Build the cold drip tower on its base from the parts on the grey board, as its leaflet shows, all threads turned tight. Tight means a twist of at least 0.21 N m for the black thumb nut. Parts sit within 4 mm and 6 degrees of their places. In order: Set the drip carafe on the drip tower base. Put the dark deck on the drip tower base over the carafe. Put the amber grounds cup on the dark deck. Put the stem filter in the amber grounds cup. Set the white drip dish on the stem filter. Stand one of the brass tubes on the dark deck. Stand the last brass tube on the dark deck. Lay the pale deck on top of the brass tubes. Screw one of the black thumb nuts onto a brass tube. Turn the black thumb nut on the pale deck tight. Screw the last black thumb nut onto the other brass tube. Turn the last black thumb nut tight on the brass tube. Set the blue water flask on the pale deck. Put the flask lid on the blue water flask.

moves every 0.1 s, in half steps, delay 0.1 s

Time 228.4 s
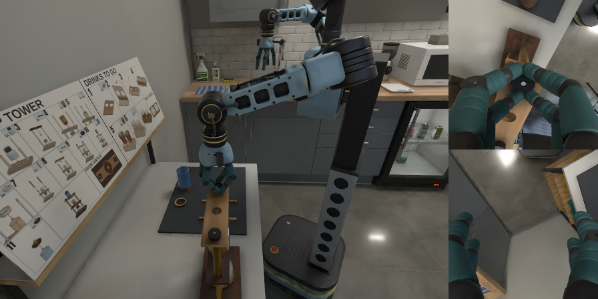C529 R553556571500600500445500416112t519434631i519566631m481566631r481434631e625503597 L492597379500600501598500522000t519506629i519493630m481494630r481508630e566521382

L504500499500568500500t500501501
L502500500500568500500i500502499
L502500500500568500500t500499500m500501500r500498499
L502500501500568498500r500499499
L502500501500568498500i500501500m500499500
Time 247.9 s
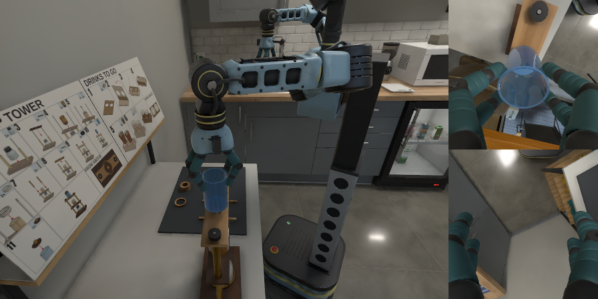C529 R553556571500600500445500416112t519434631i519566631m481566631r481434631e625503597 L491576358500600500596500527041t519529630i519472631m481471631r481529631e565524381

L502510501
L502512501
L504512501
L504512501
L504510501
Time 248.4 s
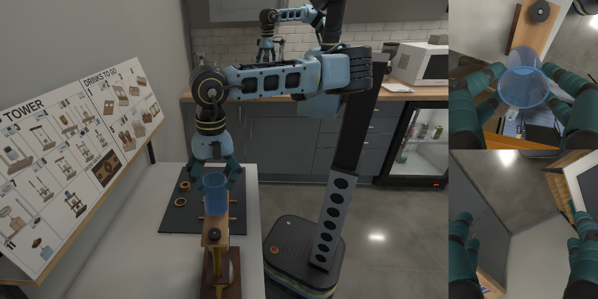C529 R553556571500600500445500416112t519434631i519566631m481566631r481434631e625503597 L491579358500600500596500527041t519529630i519472631m481471631r481529631e565525381

L502512501
L502512501
L502512501
L502508500
hold
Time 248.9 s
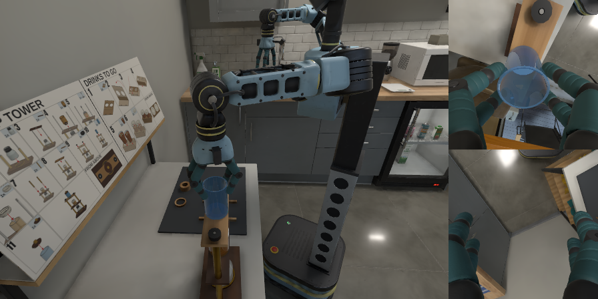C529 R553556571500600500445500416112t519434631i519566631m481566631r481434631e625503597 L491582358500600500596500527041t519528630i519472631m481471631r481529631e565525381

L502498501
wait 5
Lt500496499i500508498m500508498r500491498
L504498499t500499500i500502500m500502500r500497500
Lt500501500i500499500m500499500r500501500
Lt500503500i500497500m500497500r500503500
Lt500505500i500495500m500495500r500505500
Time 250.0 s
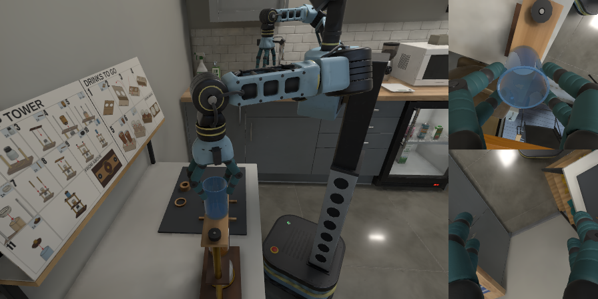C529 R553556571500600500445500416112t519434631i519566631m481566631r481434631e625503597 L491582358500600500596500527043t519529630i519470631m481470631r481530631e565525380

Lt500508500i500492500m500492500r500508500
Lm500494500r500506500
Li500496500
hold
hold
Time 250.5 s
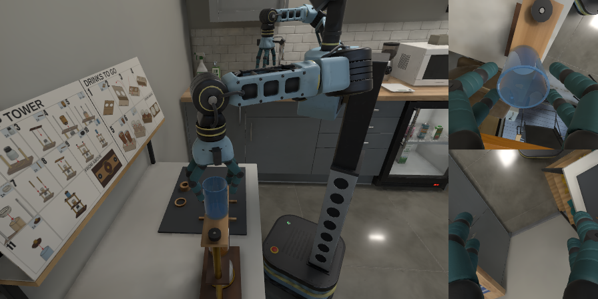C529 R553556571500600500445500416112t519434631i519566631m481566631r481434631e625503597 L491582358500600500596500527059t519538630i519463631m481463631r481537631e565525380

L502498501
hold
L502492501
L503472503
L501450512
L497434538
L494434567500502500500
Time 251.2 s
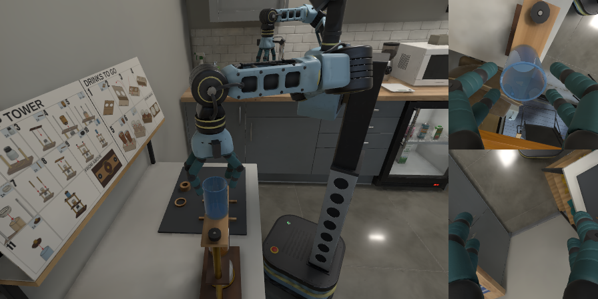C529 R553556570500600500445500416112t519434631i519566631m481566631r481434631e625503597 L491577359499600500596501527059t519538630i519463631m481463631r481537631e565524381

L490462595500504500500
L490498610
L489540608502506500500
L492570595502506500500
L496594577502506500500
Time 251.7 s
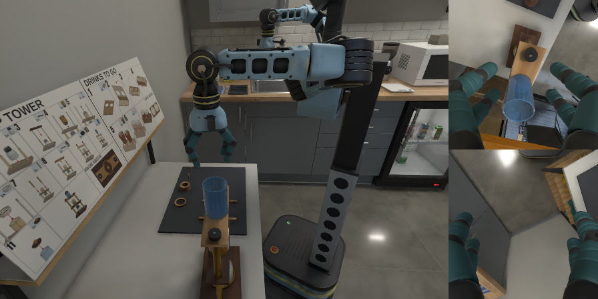C529 R553556571500600500445500416112t519434631i519566631m481566631r481434631e625503597 L488575379500600499597501524059t519538630i519463631m481463631r481537631e565522382

L499608562502508500500
L503616553502508501500
L503618547502508501500
L504620542502506501500
L504620542502506500500
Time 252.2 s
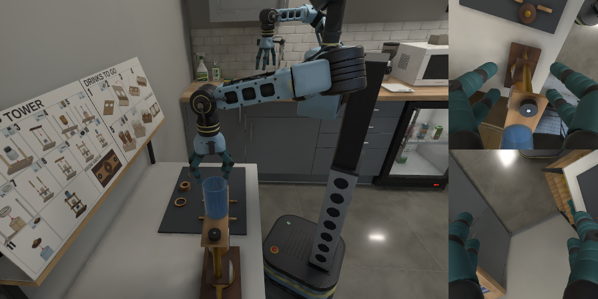C529 R553556571500600500445500416112t519434631i519566631m481566631r481434631e625503597 L487599392500600499598500519059t519538630i519463631m481463631r481537631e561525381

L504620542500508500500
L504618540500508502500
L504618540500508502500
L504620540500506502500
L505620536500506502500
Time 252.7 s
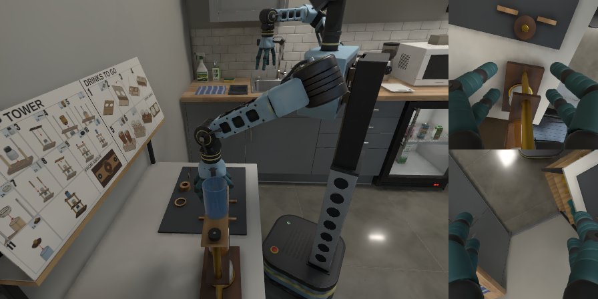C529 R553556571500600500445500416112t519434631i519566631m481566631r481434631e625503597 L487625400500600500599500514059t519538630i519463631m481463631r481537631e551530380

L504622532500506502500
L504618524
L504612517500504500500
L504592509
L503568503
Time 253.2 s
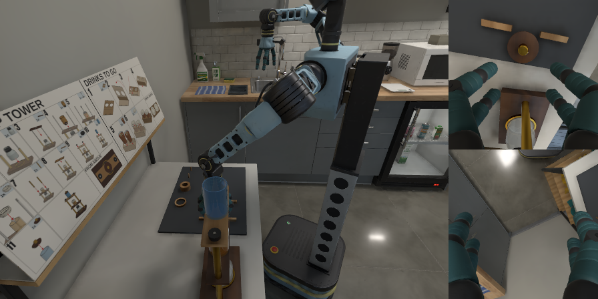C529 R553556571500600500445500416112t519434631i519566631m481566631r481434631e625503597 L487651406501600500599499510059t519538630i519463631m481463631r481537631e536539383

L502538501
hold
hold
hold
hold
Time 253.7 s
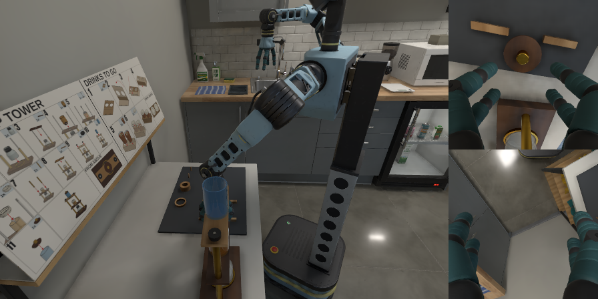C529 R553556571500600500445500416112t519434631i519566631m481566631r481434631e625503597 L487657406501600500599499510059t519538630i519463631m481463631r481537631e531543385

L502500500
Lt499499500i500501500m500501500r500499500
L502504501t499488500i500512500m500512500r500488500
L502510501
L502518501500500502500t500488500i500512500m500512500r500488500
L502522501t500496500i500507499m500507499r500493499
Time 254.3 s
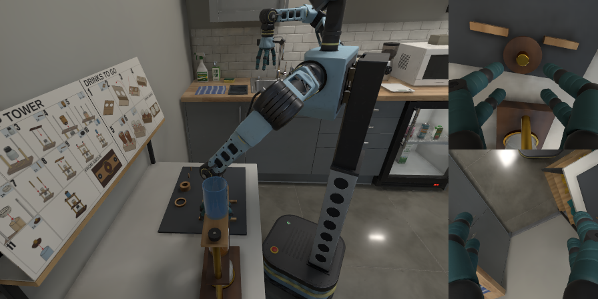C529 R553556571500600500445500416112t519434631i519566631m481566631r481434631e625503597 L487659406500600500599500510040t518528631i519472631m481471631r481529631e530544385

L500524502t500485496i500523493m500523493r500477493
L500524502t500496499i500507498m500508498r500492498
L502522500t500485496i500522492m500523492r500477492
L502518500t500505502i500491503m500491503r500509503
L504512499
